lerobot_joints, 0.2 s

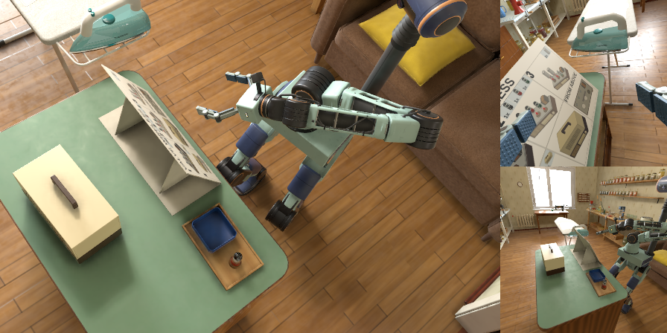R joints 86 -67 58 145 10 36 -131, 284 -196 276, 12 -87 -47, -99 -13 -1, 138. Torso joints 246. Camera 986 271 1511, -43 -17 -89, -63 76 16
{"j1.pos": 85.9, "j2.pos": -67.1, "j3.pos": 57.8, "j4.pos": 144.7, "j5.pos": 10.5, "j6.pos": 35.9, "j7.pos": -131.4, "grip.pos": 100, "t1.pos": 246.3}

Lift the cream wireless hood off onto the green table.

{"j1.pos": 85.9, "j2.pos": -67.2, "j3.pos": 58.6, "j4.pos": 145.1, "j5.pos": 10.9, "j6.pos": 35.4, "j7.pos": -131.0, "grip.pos": 100, "t1.pos": 274.2}
